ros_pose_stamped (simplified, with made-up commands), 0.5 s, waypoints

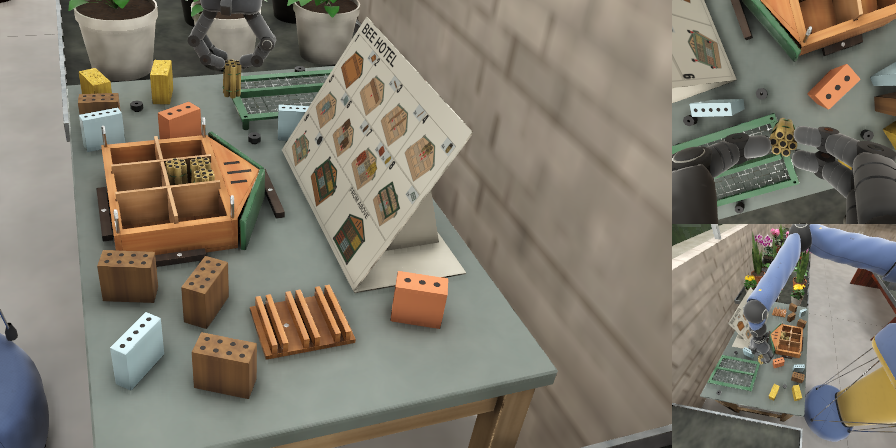R 738 -162 139, 0 1 -100, -86 51 1, 25, tips 0 -27 159, 15 21 161, -15 21 160. Base. Camera 281 -1409 754, 40 69 -60, 89 -45 7
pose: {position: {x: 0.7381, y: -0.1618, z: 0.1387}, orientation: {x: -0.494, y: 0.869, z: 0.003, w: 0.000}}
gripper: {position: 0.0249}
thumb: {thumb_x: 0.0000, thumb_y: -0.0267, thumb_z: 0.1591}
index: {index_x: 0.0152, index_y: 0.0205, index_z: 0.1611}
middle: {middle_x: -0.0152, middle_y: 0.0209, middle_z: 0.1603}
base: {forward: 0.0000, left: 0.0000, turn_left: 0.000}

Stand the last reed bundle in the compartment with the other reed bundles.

pose: {position: {x: 0.6926, y: -0.2733, z: 0.1487}, orientation: {x: -0.492, y: 0.871, z: -0.002, w: -0.001}}
gripper: {position: 0.0104}
thumb: {thumb_x: 0.0000, thumb_y: -0.0146, thumb_z: 0.1540}
index: {index_x: 0.0152, index_y: 0.0086, index_z: 0.1550}
middle: {middle_x: -0.0152, middle_y: 0.0110, middle_z: 0.1553}
base: {forward: -0.0002, left: 0.0006, turn_left: 0.000}
